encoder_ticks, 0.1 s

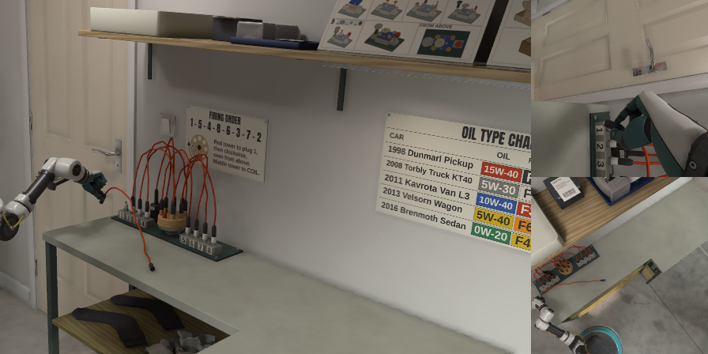R joints 26 -5 101 -6 -65 -43, 617 -235 912, 45 -42 -79, 83 53 19, 3, tips 17 34 124, 16 59 126, 7 45 63, -10 43 56, -22 42 51. Torso joints 316. Base. Camera -1203 -1607 1595, 90 35 -25, 37 -93 6
2345,1992,3200,1985,1307,1555,3,17,34,124,16,59,126,7,45,63,-10,43,56,-22,42,51,316,0,0,2048

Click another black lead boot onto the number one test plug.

2362,1987,3181,1977,1332,1441,0,17,51,118,19,41,120,7,45,63,-11,42,56,-21,41,52,316,0,0,2048
